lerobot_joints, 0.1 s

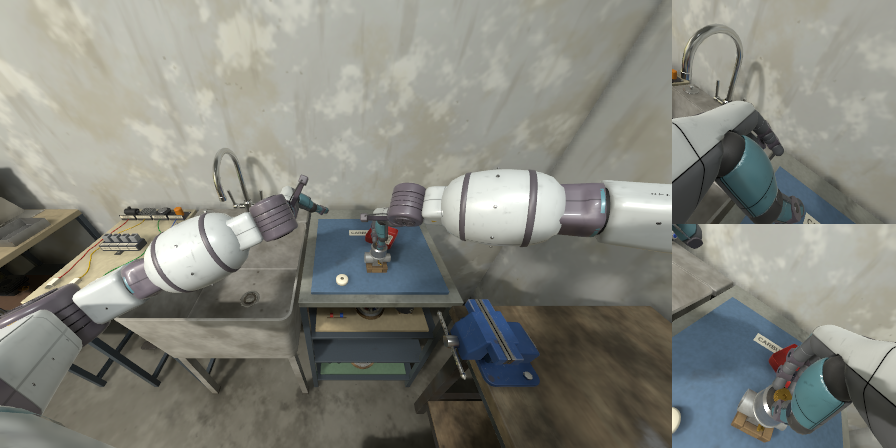R joints 109 32 -109 104 -128 58 -105, 731 3 139, -1 0 -100, 97 22 -1, 15, tips 23 41 153, 34 75 154, 8 77 155. L joints 53 53 -43 125 10 -77 131, 736 226 253, 68 -46 -57, -56 -83 1, 44, tips 22 -14 153, 22 -101 154, 8 -54 93. Torso joints 527. Camera 162 20 654, 76 18 -62, 23 -97 0
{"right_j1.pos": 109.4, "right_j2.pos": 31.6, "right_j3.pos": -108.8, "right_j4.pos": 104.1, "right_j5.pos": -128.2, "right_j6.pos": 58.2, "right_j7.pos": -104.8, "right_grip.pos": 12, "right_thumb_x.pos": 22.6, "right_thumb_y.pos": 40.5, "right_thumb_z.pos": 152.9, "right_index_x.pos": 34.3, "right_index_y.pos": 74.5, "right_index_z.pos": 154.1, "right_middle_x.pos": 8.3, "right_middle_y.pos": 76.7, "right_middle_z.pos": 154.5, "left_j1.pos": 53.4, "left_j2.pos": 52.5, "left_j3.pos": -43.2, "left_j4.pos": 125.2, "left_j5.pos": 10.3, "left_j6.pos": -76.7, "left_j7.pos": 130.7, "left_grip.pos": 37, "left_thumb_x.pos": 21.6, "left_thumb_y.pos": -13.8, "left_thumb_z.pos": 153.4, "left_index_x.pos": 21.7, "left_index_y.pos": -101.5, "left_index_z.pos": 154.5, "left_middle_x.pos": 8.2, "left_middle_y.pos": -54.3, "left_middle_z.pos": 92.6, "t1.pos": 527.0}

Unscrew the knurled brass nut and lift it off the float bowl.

{"right_j1.pos": 110.6, "right_j2.pos": 33.8, "right_j3.pos": -110.4, "right_j4.pos": 102.5, "right_j5.pos": -121.1, "right_j6.pos": 45.4, "right_j7.pos": -124.8, "right_grip.pos": 0, "right_thumb_x.pos": 20.6, "right_thumb_y.pos": 58.5, "right_thumb_z.pos": 146.9, "right_index_x.pos": 31.9, "right_index_y.pos": 64.8, "right_index_z.pos": 151.2, "right_middle_x.pos": 8.9, "right_middle_y.pos": 66.6, "right_middle_z.pos": 150.5, "left_j1.pos": 53.4, "left_j2.pos": 52.5, "left_j3.pos": -43.2, "left_j4.pos": 125.1, "left_j5.pos": 10.3, "left_j6.pos": -76.7, "left_j7.pos": 130.7, "left_grip.pos": 37, "left_thumb_x.pos": 21.7, "left_thumb_y.pos": -13.4, "left_thumb_z.pos": 153.4, "left_index_x.pos": 21.6, "left_index_y.pos": -101.5, "left_index_z.pos": 154.6, "left_middle_x.pos": 8.2, "left_middle_y.pos": -55.0, "left_middle_z.pos": 93.2, "t1.pos": 526.8}
